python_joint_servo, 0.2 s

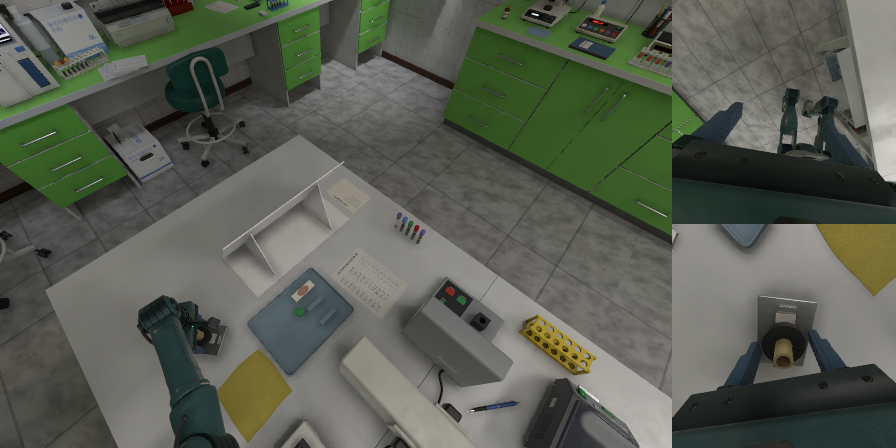R joints 112 62 -119 99 -81 80 118, 458 -347 53, 0 0 -100, -99 -11 0, 66. L joints 138 56 -96 111 -51 111 -119, 326 243 313, 0 0 -100, 0 -100 0, 110. Torso joints 246. Base. Camera 257 -692 860, 55 -7 -84, -10 -99 1
right.servo_j([1.962, 1.084, -2.080, 1.734, -1.417, 1.391, 2.051])
right.gripper.move(0.066)
left.servo_j([2.409, 0.978, -1.672, 1.931, -0.896, 1.944, -2.081])
left.gripper.move(0.110)
torso.move(0.246)
base.move(0.000, 0.000, 0.000)

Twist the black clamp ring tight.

right.servo_j([1.961, 1.090, -2.076, 1.737, -1.417, 1.387, 1.552])
left.servo_j([2.409, 0.979, -1.672, 1.933, -0.897, 1.943, -2.081])
